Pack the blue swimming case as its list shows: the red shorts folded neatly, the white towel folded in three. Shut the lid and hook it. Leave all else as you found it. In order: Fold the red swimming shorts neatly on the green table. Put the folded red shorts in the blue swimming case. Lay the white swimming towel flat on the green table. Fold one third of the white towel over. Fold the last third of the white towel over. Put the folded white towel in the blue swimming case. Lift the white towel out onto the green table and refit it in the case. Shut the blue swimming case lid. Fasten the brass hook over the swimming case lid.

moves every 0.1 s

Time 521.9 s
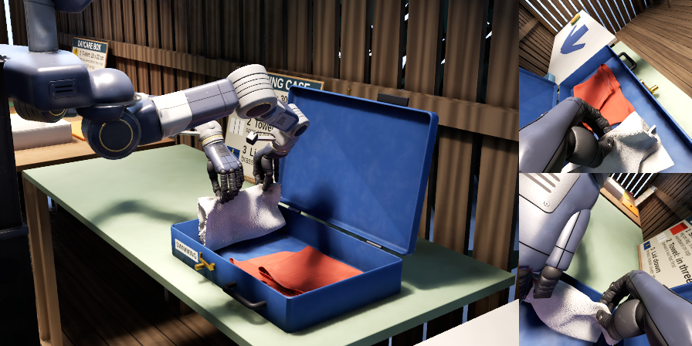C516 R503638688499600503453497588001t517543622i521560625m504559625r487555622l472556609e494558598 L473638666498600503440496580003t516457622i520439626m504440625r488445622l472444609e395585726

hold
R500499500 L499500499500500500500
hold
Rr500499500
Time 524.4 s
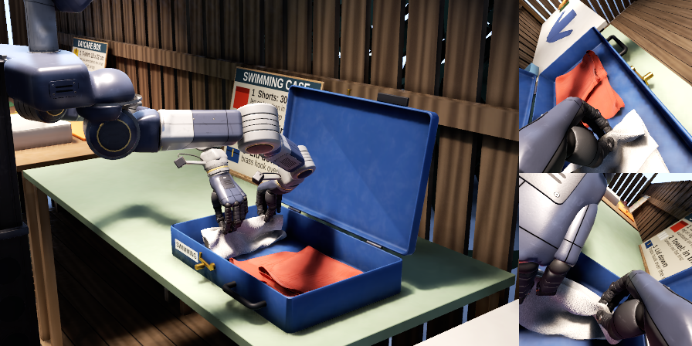C516 R505660683492599513454485587001t517543622i521560625m504559625r487554622l473555609e498577592 L476659660492599510440488579003t516457622i520439626m504440625r488445622l472444609e402592721

R507516486505500502500 L505515487503500502500
R506516488505500502500 L504515489503500502500
R505515489504500502500 L504514490503500501500e514501489
R505514490504500502500 L503512491503500501500
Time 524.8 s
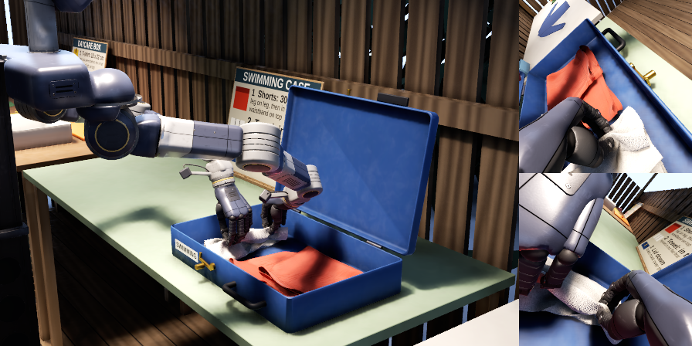C516 R508667678489597520454477586001t517543622i521560625m504559625r487554622l473555609e498585587 L478665656489598514441483579003t516458622i520439626m504441625r488445622l472444609e408593716

R504512491504500502500 L503511492503500501500
R503510492503500501500 L502510492502500501500
R503509493502500501500 L501508494502500501500
R502506496 L500504496
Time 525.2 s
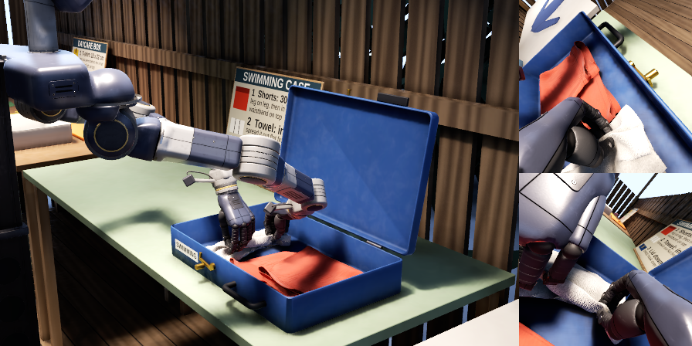C516 R509671675487596525455472585001t517543622i521560626m504559625r487554622l473555609e497591585 L479668654488598517441479578003t516458622i520439626m504441625r488445622l472444609e412594713

R500503498
hold
hold
R500501499498500499500i499484494
R501501498497500498500t500511495i499490496m500496498r500503500l499504500
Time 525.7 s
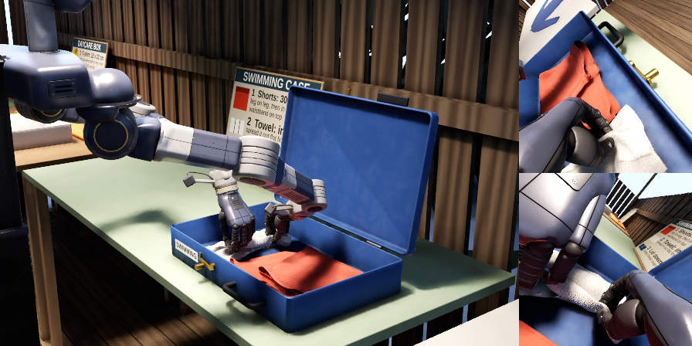C516 R509671675487596525455472585001t517543622i521560626m504559625r487554622l473555609e497592585 L479668654488598517441479578003t516458622i520439626m504441625r488445622l472444609e412594712

R501501498497500498500t499495501i500501499m500504500r500509500l499509500
R501501498497500498500t498483502i500508500m500509500r501510499l500511500
R501500498496500498500t498480502i500509500m500510500r501509499
R501499499496500498500t498482501i500508500m500509500r500510500l501509500
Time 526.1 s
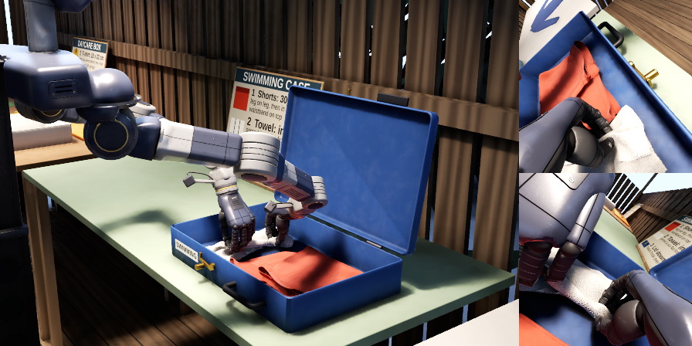C516 R510672674490597520454478586021t515530624i521566625m504566625r488564621l472566609e497590585 L479668654488598517441479578003t516458622i520439626m504441625r488445622l472444609e412594712

R501499499497500498500t499493501i500506500m500507501r500506500l500506500
R501498499497500499500t500499500i500505500 L499500500
R502497499497500499500
R503496499497500498500
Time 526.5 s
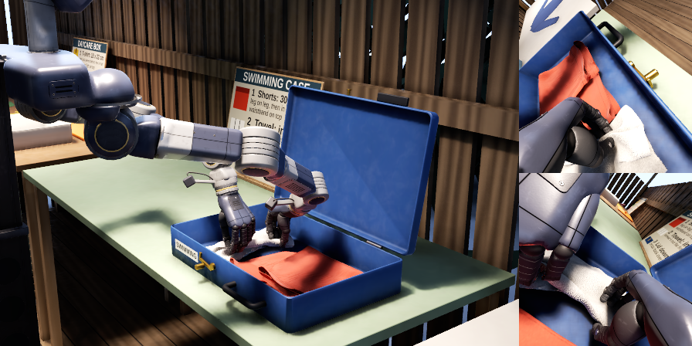C516 R512671673491598516454482587034t515523624i521572625m504572625r488570621l472572609e497587587 L479668654488598517441479578003t516458622i520439626m504441625r488445622l472444609e412594712

R503495499t501505500i500499500m500499500r500497500l500497500
R502493500t501511498i500495499m500497499
R502491501t501517496i499491499m500495499
R503488502t501516496i499491499m500495499
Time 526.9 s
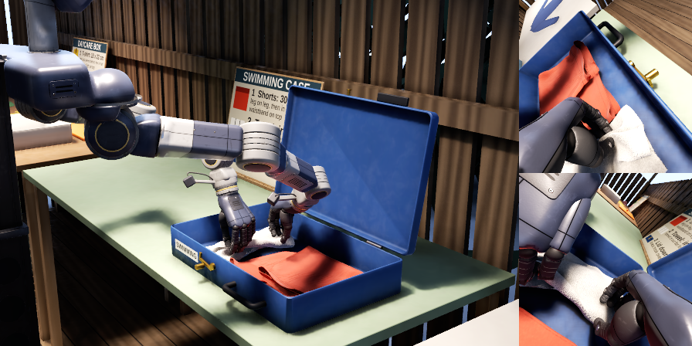C516 R513668673493599514453484587021t516533623i521568624m504570625r488567621l472569610e498585587 L479668654488598517441479578003t516458622i520439626m504441625r488446622l472444609e412594712

R503486502t499491502i500501501m500499501r499503500l500503500
R503485502
R501490501
Rm500501500r500501500
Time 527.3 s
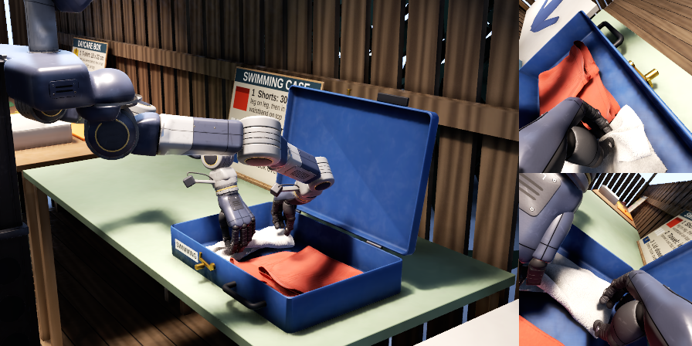C516 R515663674493599514453484587028t515526624i521568625m504569626r487570621l472572610e498582587 L479668654488598517441479578003t516458622i520439626m504441625r488446622l472444609e412594712

Ri500501500
hold
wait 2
R499500497501501500500t500505500i500495500m500495500r500495500l500495500
R499502494502502501500
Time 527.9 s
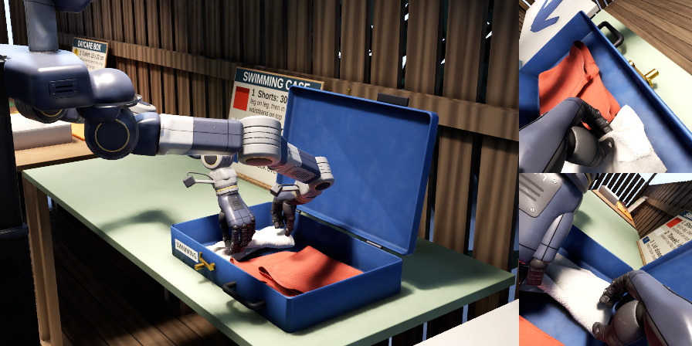C516 R515663674493599515454484587029t515525625i521569625m504569626r487569621l472571610e498582587 L479668654488598517441479578003t516458622i520439626m504441625r488446622l472444609e412594712

R498504492503503502500t500502500i500499500m500499500
R498505492504503502500t501508498i500497499m500498499
R498506492504502501500t501500500i500499500m500499500
R498507494504502502500t501505499i500496500m500497500
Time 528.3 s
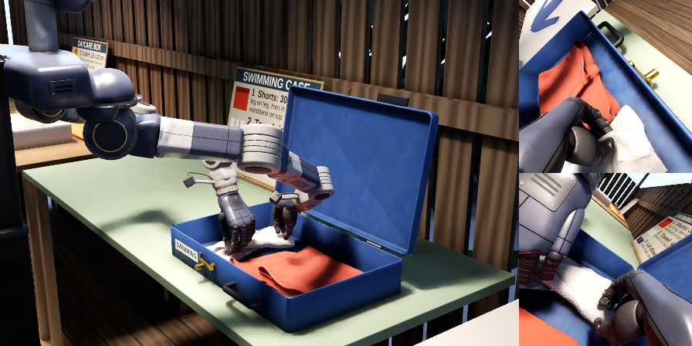C516 R515666670491598520458478588018t515532624i521564625m504565625r487565621l472567610e499585581 L479668654488598517441479578003t516458622i520439626m504441625r488446622l472444609e412594712

R497509496504501502500t501508498i500495499m500497499
R497510497504500502500t499498500i500501500m499500500
R497511498504500502500t499496501i500502500m500501500
R498511499504500501500i500503501
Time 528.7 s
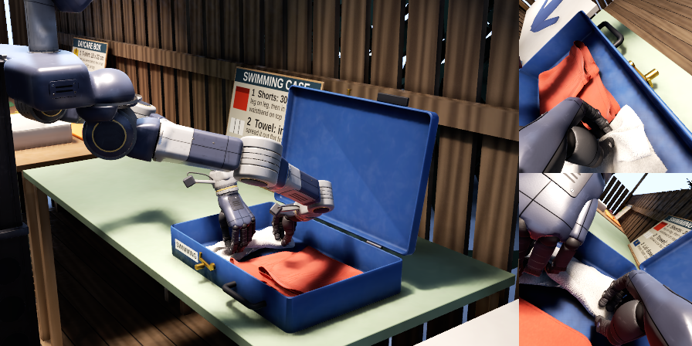C516 R514670669487596526460471587016t515532624i521563625m504564625r487565621l472567610e497592579 L479668654488598517441479578003t516458622i520439626m504441625r488446622l472444609e412594712

R497511499503500501500
R498509499502500501500
R498505499
hold
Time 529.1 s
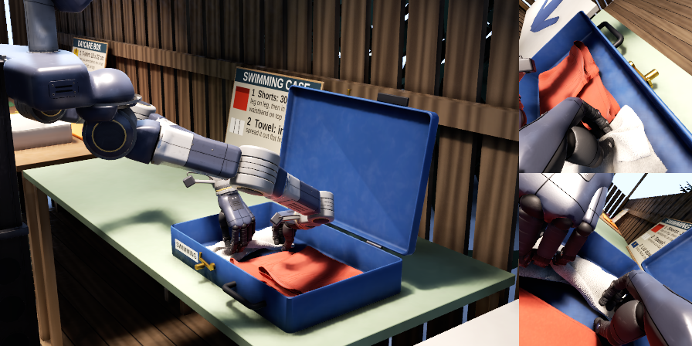C516 R514674669486594530460467586018t515531624i521564625m504564625r487565621l472567610e496596579 L479668653488598517441479578003t516458622i520439626m504441625r488446622l472444609e412594712

Rt500498501
Rt500497501
Rt500500501i500497500m500497500r500497500l500497500
R497503501500500500500t500504499i500496499m500499500r500493500l500494500
Rt501511497i500493498m500497499l500494500
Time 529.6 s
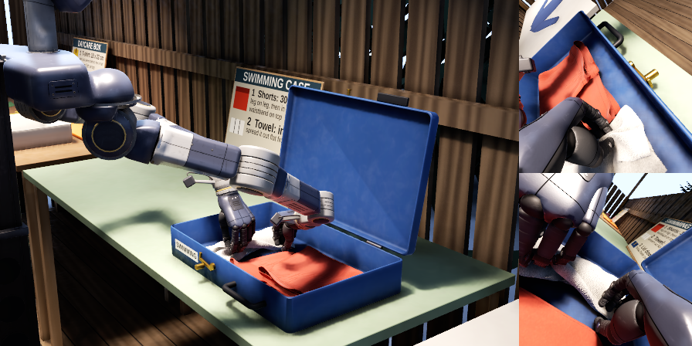C516 R514674669486595529460467586014t516533624i521561625m504563625r487561621l472563610e496596579 L479668653488598517441479578003t516458622i520439626m504441625r488446622l472444609e412594712

R497503501501500500500t501520493i499490497m500495498r500495500l500495500
Rt502519493i499490497m500494498
R499500500501500500500t502517492i499490496m500494498
Rt502518492i500488496m500494498r500499500l500499500
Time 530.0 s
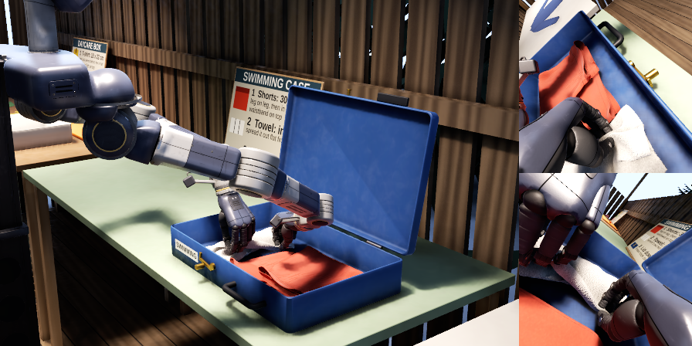C516 R514674670486594531460466585002t516542621i520558624m504560624r487557621l472559610e496597579 L479668654488598517441479578003t516458622i520439626m504441625r488446622l472444609e412594712

Rr500499500
R499500499500500500500m500494498l500499500
R499501500501500501500t502518492i499487496m500493498r500498500l501498500
Ri499487495
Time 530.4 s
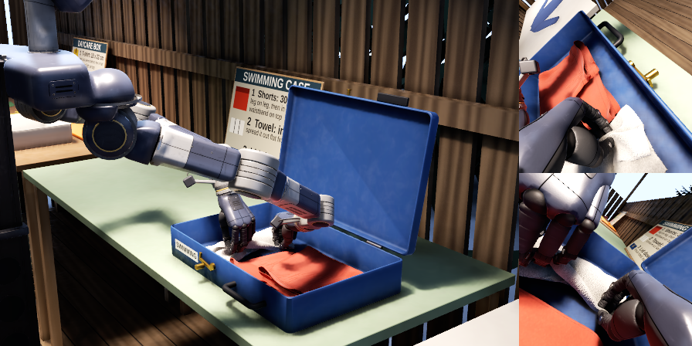C516 R514674670485593532461464585001t516543622i521558625m504560624r487556621l472558610e495598580 L479668654488598517441479578003t516458622i520439626m504441625r488446622l472444609e412594712

Rt502519491i499487495
R499501499i499486495m501492497r500499500l500499500
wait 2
Rt502520491r500499500l500499500
R499498500499500499500 L499498500
R497493502497500498500 L498494501499500499500
